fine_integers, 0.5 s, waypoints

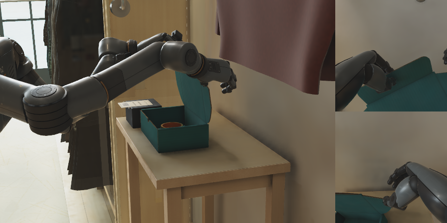R 719 -96 222, 6 77 -63, 100 -2 7, 33, tips 17 22 123, 26 71 124, 6 71 124, -15 71 121. L 641 93 268, 81 -13 -57, -58 -10 -81, 0, tips 18 -41 122, 24 -54 125, 6 -54 124, -13 -52 122. Base. Camera 460 -1446 511, 9 96 -26, 99 -10 -3
71872,-9623,22242,-17012,-17316,-8820,3270,1725,2190,12344,2574,7117,12443,560,7102,12449,-1474,7113,12102,64132,9335,26757,-17186,16603,-10246,0,1765,-4092,12160,2413,-5443,12529,560,-5403,12371,-1303,-5245,12222,0,0,0

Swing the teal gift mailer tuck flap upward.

72147,-9587,22069,-17028,-17300,-8790,3263,1724,2219,12387,2555,7123,12441,560,7036,12445,-1519,7106,12106,62535,8993,22636,-14115,14451,-11861,0,2016,-6114,11252,2302,-3712,11768,560,-4829,12071,-1289,-4576,11943,-2,1,1
